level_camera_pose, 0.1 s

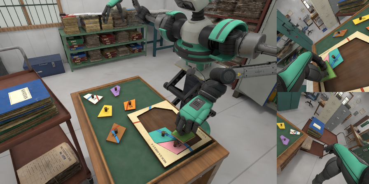R -147 155 1017, 0 100 0, -88 0 -47, 96, tips 15 -12 123, 21 106 124, 4 106 125, -13 107 122, -28 104 102. L 160 416 372, -3 100 -1, 83 3 56, 5, tips 15 -37 124, 24 -54 124, 7 -59 126, -10 -41 62, -21 -40 56. Base. Camera 489, -1 56 83, 100 1 0
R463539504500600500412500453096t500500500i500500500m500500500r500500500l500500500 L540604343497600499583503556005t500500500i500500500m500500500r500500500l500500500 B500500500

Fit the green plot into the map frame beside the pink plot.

L546607346497600500582503558000t500497499m500502499l501500500
